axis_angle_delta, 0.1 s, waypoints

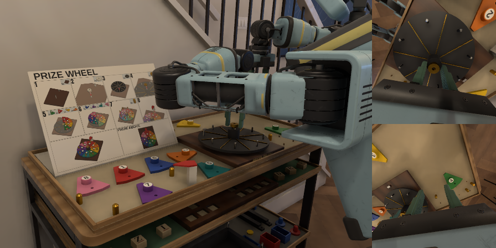R 519 -140 190, -1 0 -100, -26 -97 0, 50. L 431 80 98, 0 0 -100, 92 40 0, 35. Base. Camera -234 851 408, 73 -61 -30, -64 -77 2

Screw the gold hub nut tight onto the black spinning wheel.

right position: 0.1 0.0 -0.1; rotation: -0.70 -0.69 -0.17 0.1
left position: 0.0 0.0 0.0; rotation: 0.00 0.00 1.00 34.4; gripper: 3.6
base: 0.0 0.0 0.0
